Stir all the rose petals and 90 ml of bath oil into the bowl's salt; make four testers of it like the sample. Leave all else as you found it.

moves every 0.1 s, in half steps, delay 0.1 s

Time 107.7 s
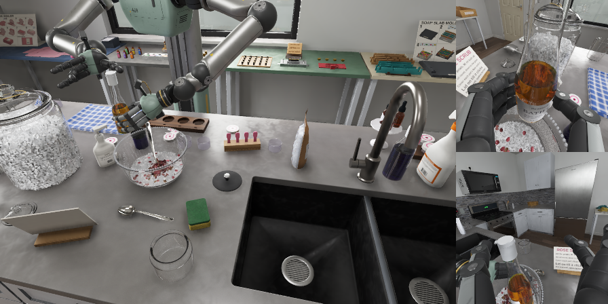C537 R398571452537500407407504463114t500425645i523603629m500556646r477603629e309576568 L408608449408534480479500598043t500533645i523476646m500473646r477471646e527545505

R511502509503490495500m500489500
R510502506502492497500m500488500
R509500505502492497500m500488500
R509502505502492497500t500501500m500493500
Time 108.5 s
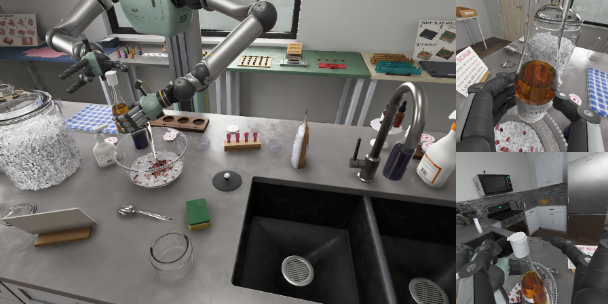C537 R403572453549500413413511452091t500428646i523602629m500537646r477602629e309576568 L408608449408534480479500598043t500533645i523476646m500473646r477471646e527545505

R508500502502494497500t500508499
R508502502502492497500t500511500i500501499r500501499
R507500504503492495500t500512500
R509500505503492495500t500512500m500499500
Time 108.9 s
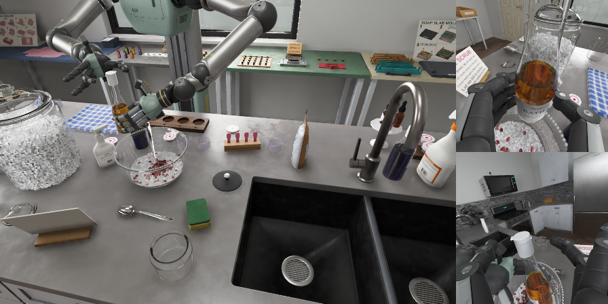C537 R405573453553500415416515448080t500438645i523601631m500536646r477601631e310576568 L408608449408534480479500598043t500533645i523476646m500473646r477471646e527545505

R510502503502492497500t500512499
R508502502500494496500t500512499e510510499
R507502504502494497500t500512500e511514502
R505500503501494498500t500512500e509510501
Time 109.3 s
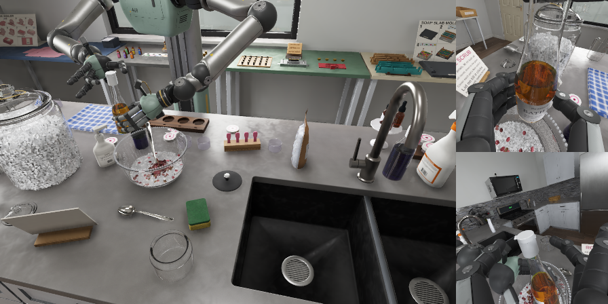C537 R407574453558500418420519443066t500452645i523601631m500535646r477601631e311577568 L408608449408534480479500598043t500533645i523476646m500473646r477471646e527545505

R502498504t500511500e506502497
R500498504501498498500t500509500i500501499m500485498r500501499
Rt500500501i500502498m500500501r500502498
Rt500501500m500502500
